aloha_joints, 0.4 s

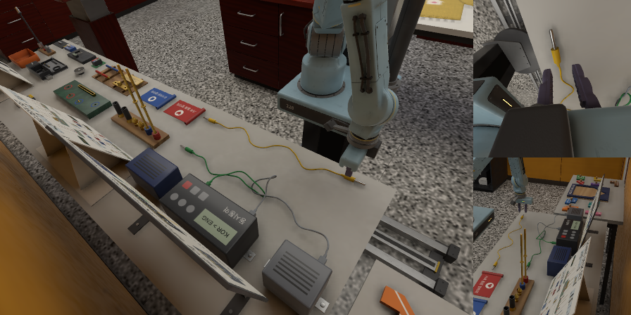R joints -24 36 23 131 -48 23 -17, 340 254 820, 0 0 -100, 100 6 0, 29. Torso joints 488. Base. Camera 868 369 1402, -46 -50 -74, -65 76 -11
[-0.416, 0.625, 0.396, 2.293, -0.832, 0.397, -0.290, 0.40, 0.488, 0.000, 0.000, 0.000]

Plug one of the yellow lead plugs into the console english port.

[-0.454, 0.637, 0.357, 2.314, -0.851, 0.353, -0.243, 0.40, 0.488, 0.000, 0.000, 0.000]
